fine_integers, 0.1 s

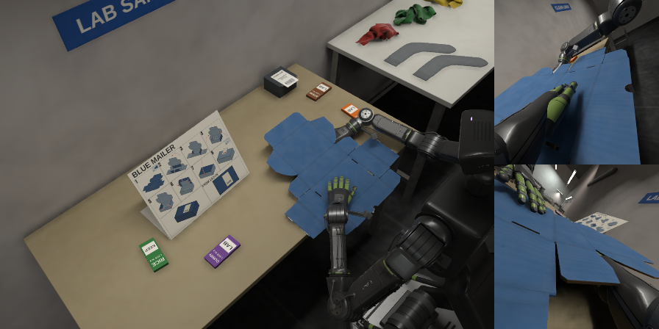R 610 -116 803, 13 42 -90, 27 86 44, 30, tips 56 104 75, 27 143 96, 5 153 102, -17 145 97, -40 123 85. L 394 63 819, 12 -28 -95, -58 76 -30, 30, tips 56 -104 75, 27 -143 97, 5 -155 100, -17 -147 95, -40 -123 85. Base. Camera -117 914 2186, 51 -40 -76, -68 -73 -7
60981,-11579,80325,4617,29586,6838,2982,5588,10362,7467,2673,14345,9630,464,15342,10191,-1735,14497,9726,-3951,12256,8499,39419,6303,81866,-9699,29217,-4838,3013,5556,-10375,7468,2729,-14318,9716,539,-15458,10024,-1663,-14692,9486,-3984,-12268,8480,0,0,0

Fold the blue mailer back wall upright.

60961,-11480,80495,4603,29585,6843,2925,5572,10367,7469,2673,14348,9625,452,15287,10243,-1722,14432,9788,-3948,12267,8488,39318,6367,79680,-9726,29267,-4675,2907,5616,-10395,7425,2724,-14260,9771,460,-15289,10227,-1738,-14461,9771,-3991,-12236,8515,-3,1,0
